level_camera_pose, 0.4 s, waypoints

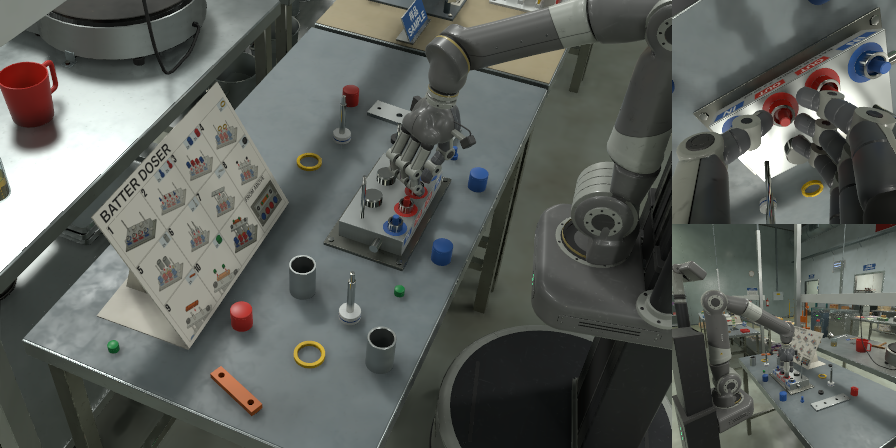R 202 1107 1309, -14 98 -10, -80 -17 -58, 22, tips 0 -24 176, 30 21 178, 0 22 178, -30 21 178. Base. Camera 2017, 2 69 72, 100 -3 0
R551777577486598490420483442022t500500500i500500500m500500500r500500500 B500500500

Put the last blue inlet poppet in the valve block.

R551775577486598490420483443026t500498500i500503500m500502500r500503500
